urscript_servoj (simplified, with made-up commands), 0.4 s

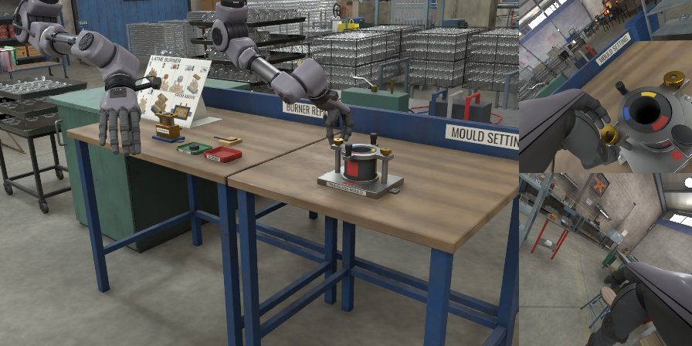R joints -42 12 130 150 45 -130, 282 -265 242, 27 -14 -95, 87 -40 30, 96, tips 15 -12 123, 26 105 124, 5 106 125, -16 106 122, -40 102 103. L joints -22 2 92 -36 -76 105, 243 386 126, 1 -1 -100, 6 -100 1, 38, tips 15 -20 124, 23 -73 125, 5 -73 125, -11 -40 66, -27 -38 59. Torso joints 727. Base. Camera 1282 -689 552, -75 57 -33, 61 79 -4
right: servoj([-0.7352, 0.2069, 2.2732, 2.6173, 0.7895, -2.2761])
right: rq_move(0)
right: set_thumb([0.015, -0.012, 0.123])
right: set_index([0.026, 0.105, 0.124])
right: set_middle([0.005, 0.106, 0.125])
right: set_ring([-0.016, 0.106, 0.122])
right: set_little([-0.040, 0.102, 0.103])
left: servoj([-0.3843, 0.0293, 1.6083, -0.6319, -1.3227, 1.8360])
left: rq_move(155)
left: set_thumb([0.015, -0.020, 0.124])
left: set_index([0.023, -0.073, 0.125])
left: set_middle([0.005, -0.073, 0.125])
left: set_ring([-0.011, -0.040, 0.066])
left: set_little([-0.027, -0.038, 0.059])
set_torso([0.727])
set_base([0.000, 0.000, 0.0000])

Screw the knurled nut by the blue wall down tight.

right: servoj([-0.7370, 0.2097, 2.2739, 2.6190, 0.7904, -2.2744])
left: servoj([-0.2135, 0.0393, 1.5015, -0.4734, -1.6940, 2.2454])
left: rq_move(154)
left: set_middle([0.005, -0.072, 0.126])
left: set_ring([-0.012, -0.041, 0.066])
